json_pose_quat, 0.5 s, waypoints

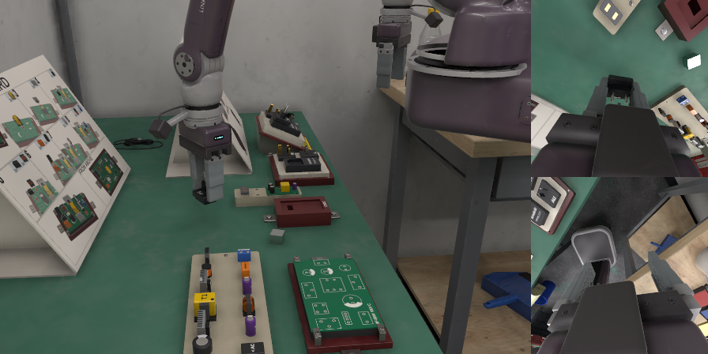R 294 -305 192, 0 0 -100, 0 -100 0, 94. L 462 172 66, 0 0 -100, -92 39 0, 39. Base. Camera -36 801 422, 47 -79 -39, -86 -51 -1
{"right": {"position": [0.294, -0.305, 0.192], "rotation": [0.001, -1.000, 0.000, 0.001], "gripper": 0.094}, "left": {"position": [0.462, 0.172, 0.066], "rotation": [0.002, 0.554, -0.832, 0.000], "gripper": 0.039}, "base": [0.000, 0.000, 0.000]}

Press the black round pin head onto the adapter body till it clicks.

{"right": {"position": [0.294, -0.306, 0.191], "rotation": [-0.002, -1.000, 0.000, -0.001]}, "left": {"position": [0.448, 0.087, 0.085], "rotation": [0.003, 0.856, -0.517, -0.003], "gripper": 0.029}}
